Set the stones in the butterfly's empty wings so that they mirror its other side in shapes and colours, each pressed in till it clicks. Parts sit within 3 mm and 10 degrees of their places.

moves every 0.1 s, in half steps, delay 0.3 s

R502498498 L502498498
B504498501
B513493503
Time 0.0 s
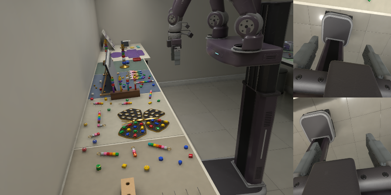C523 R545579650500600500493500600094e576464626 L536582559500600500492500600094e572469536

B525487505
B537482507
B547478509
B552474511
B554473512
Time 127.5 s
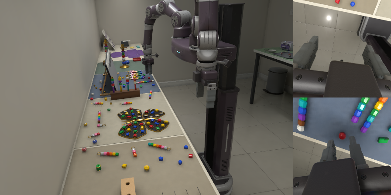C523 R496641704500600499434501575030e510519683 L552594450500600500485500599094e557474479

hold
R500498498
hold
R500498498
hold
hold
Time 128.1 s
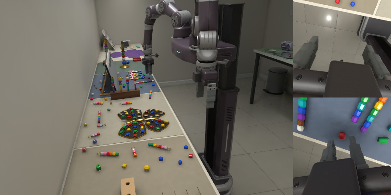C523 R496641704500600500434500575030e510519683 L552594450500600500485500599094e557474479

R500516500500492500500
R500532500500486500500
R502536500500488500500
R502534500
R502524500
R500512500
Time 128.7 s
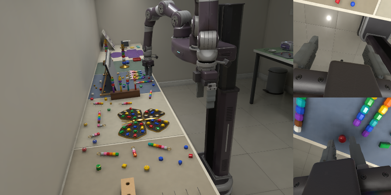C523 R495646704500600500429500570030e509523683 L552594450500600500485500599094e557474479

R500504500
hold
hold
R502498498500498500470
hold
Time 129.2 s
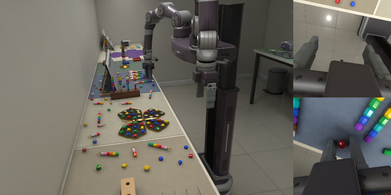C523 R496651704500600500428500569030e509528684 L552594450500600500485500599094e557474479

R500498500
hold
R500496500
R502478500
R500458494
R499442466
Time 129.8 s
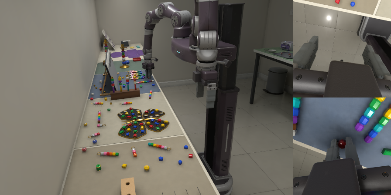C523 R496650704500600500427500569017e509528684 L552594450500600500485500599094e557474479

R496434434498498498500
R494440404494496494500
R495450386490496492500
R495456378488496490500
R495458376490494488500
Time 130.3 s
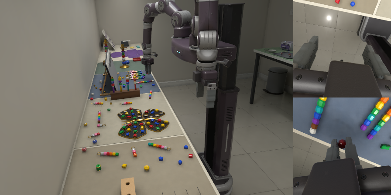C523 R495637694501600500427501568017e507515680 L552594450500600500485500599094e557474479

R495458378492494486500
R495458378494494488500
R493458380498492492500
R493458380502492496500e471458397 Le500500502
R493458382504492496500
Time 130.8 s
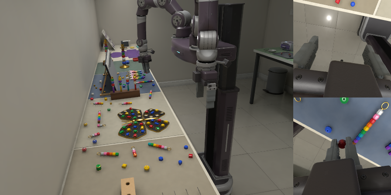C523 R493626662511599494424513564017e497502661 L552594450500600500485500599094e557474479

R493458382504492498500
R493460382504492498500
R493462382504492498500
R493474380504492500500
R491490378504492500500
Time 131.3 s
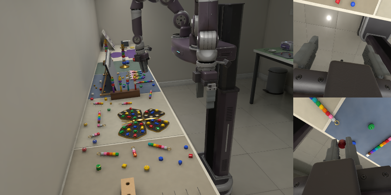C523 R490614629515599499420512559017e492490631 L551595450500600500485500599094e557474480

R489514380502492502500
R489534380500492506500
R489546382498492510500
R487550384496492512500
R489554386492494514500
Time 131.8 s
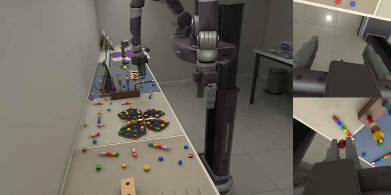C523 R487612597514599506416508553017e495487602 L552595449500600500485500599094e557474480

R489554384490494514500
R489554382490494512500
R489552382492494508500
R491552384494494504500
R491550390
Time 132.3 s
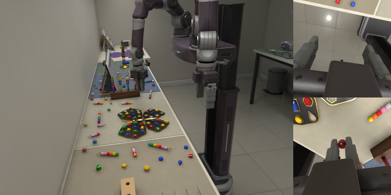C523 R484626565503600503412501547017e498501579 L552595450500600500485500599094e557474480

R494548404496498502500
R496542422496496502500
R497536454
R498532482
R500520496
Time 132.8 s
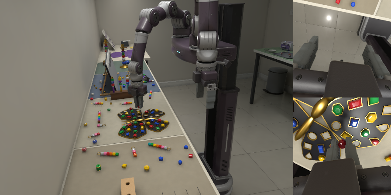C523 R481640537500600501410500544017e503521564 L551595449500600500485500599094e557474480

hold
hold
hold
hold
hold
hold
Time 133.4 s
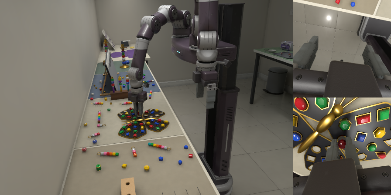C523 R480646532500600500410500543017e504530562 L552595450500600500485500599094e557474480

R502498504
hold
R502498502
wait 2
R502506500
R502512500500502500500
R502512502
R500510502
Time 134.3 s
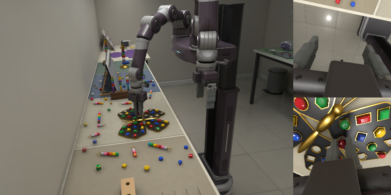C523 R480646532500600500410500543017e504530562 L552595450500600500485500599094e557474480

R500508502
R502506502
hold
R502502502
hold
